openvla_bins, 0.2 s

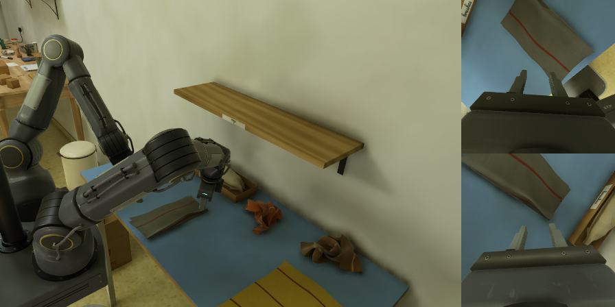R -88 157 1140, -20 68 70, 19 -68 71, 47. L -302 135 1155, 22 74 63, -18 67 -72, 47. Base. Camera 784, 6 -88 -48

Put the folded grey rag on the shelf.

121 131 125 121 145 146 117 131 125 137 117 149 141 117 128 128 128
